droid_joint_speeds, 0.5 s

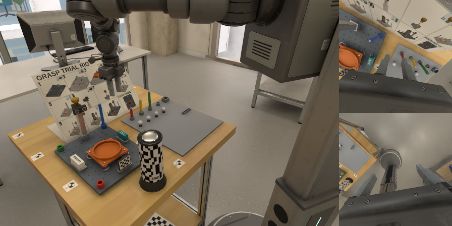R joints 134 35 -89 141 -76 42 -159, 330 -201 489, 0 0 -100, 0 -100 0, 110. L joints 93 63 -116 87 -66 3 -22, 479 530 171, 0 0 -100, 68 -73 1, 34. Torso joints 944. Base. Camera -428 604 601, 80 -28 -53, -34 -94 -1

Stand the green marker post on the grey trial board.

[0.00, 0.00, 0.00, 0.00, 0.00, 0.00, 0.00, 0.00, -0.12, -0.45, 0.13, 0.04, -0.03, -0.08, 1.19, 0.69, 0.001, 0.000, 0.000, 0.000]
